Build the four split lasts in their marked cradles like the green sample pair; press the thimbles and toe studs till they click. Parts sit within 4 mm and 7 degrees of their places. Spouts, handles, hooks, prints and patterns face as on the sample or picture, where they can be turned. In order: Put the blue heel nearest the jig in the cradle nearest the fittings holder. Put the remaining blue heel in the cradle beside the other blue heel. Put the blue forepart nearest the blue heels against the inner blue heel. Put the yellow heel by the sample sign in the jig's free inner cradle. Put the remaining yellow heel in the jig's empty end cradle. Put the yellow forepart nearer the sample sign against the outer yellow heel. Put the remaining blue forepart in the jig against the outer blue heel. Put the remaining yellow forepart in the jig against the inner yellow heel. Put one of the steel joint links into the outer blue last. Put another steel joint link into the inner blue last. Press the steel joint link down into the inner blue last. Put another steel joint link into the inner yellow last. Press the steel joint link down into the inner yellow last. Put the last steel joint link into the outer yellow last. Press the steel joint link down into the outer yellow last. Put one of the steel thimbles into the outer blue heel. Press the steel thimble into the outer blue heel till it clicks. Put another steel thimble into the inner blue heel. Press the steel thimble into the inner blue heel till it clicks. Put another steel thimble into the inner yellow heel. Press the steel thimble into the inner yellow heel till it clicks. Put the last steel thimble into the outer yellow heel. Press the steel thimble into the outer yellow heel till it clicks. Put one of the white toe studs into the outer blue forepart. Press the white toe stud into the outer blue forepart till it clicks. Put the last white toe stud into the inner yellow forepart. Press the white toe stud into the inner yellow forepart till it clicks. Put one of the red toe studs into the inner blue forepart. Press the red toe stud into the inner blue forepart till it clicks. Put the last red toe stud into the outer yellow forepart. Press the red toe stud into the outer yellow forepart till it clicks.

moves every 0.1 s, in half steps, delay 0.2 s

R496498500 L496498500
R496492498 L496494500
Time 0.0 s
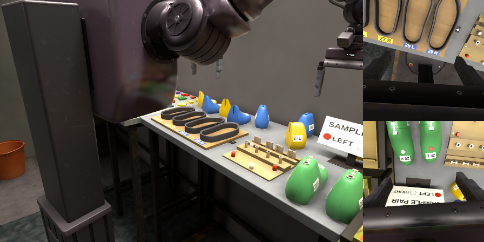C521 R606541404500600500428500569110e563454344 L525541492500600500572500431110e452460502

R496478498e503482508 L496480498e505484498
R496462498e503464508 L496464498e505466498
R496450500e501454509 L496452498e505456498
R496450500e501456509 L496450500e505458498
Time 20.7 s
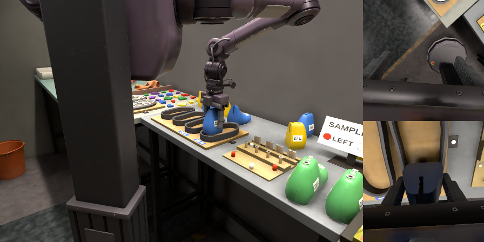C521 R533588477500600499559499419062e586481442 L403525543500600500597500476110e363444481

R499518497
R499510497
R501504498
hold
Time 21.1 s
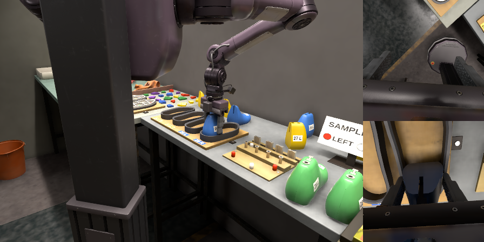C521 R533593477500600499559500419062e585484443 L403525543500600500597500476110e363444481

hold
R499498497500500500516
hold
hold
hold
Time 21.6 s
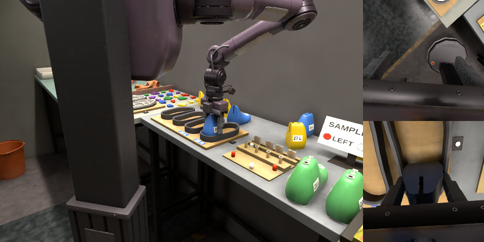C521 R533594477500600499559499419062e585485444 L403525543500600500597500476110e363444481

R501500498
hold
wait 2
R502486496500508500500
R501470498500518500500
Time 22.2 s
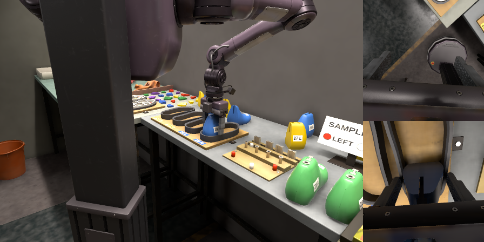C521 R533594477500600499559499419078e585485444 L403525543500600500597500476110e363444481

R501444498500532500500
R503422499500546500500e510468482
R516414498501560498500e512464471 Le505496504
R534422501503572497503e518468458
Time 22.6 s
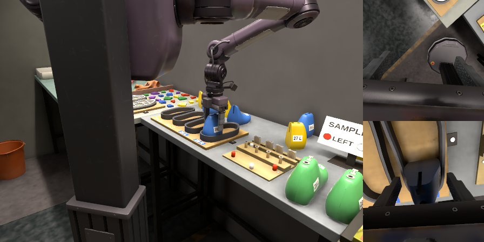C521 R533587477500600499548499412078e586482441 L403525543500600500597500476110e363444481

R563448505503582497500
R588474507504584495500
R603494509506584496500
R606500510509584495500
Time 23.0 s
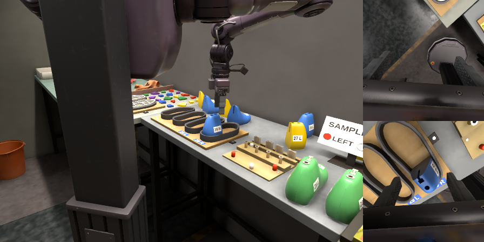C521 R540571478501600501497501400078e590476431 L402525543500600500597500476110e363443481

R607502508510582496500
R607500508510582496500
R605500510512582497500
R604502511512582498500
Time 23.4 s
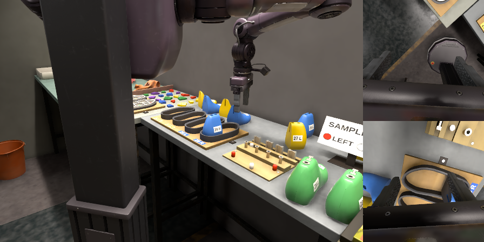C521 R563571481506600505438507422081e594478417 L403525543500600500597500476110e363443481

R605502510513582499500
R606502510515580500500
R606506510517580501500
R605506510517582501500
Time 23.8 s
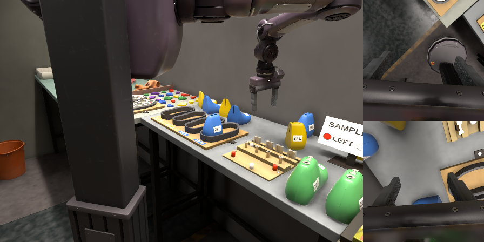C521 R587572483511599508404513475081e594479409 L403525543500600500597500476110e363443481

R603506509517582501500
R602508511519580501500
R596508510518574503500
R584506507518566503500e499498523 Le506500502
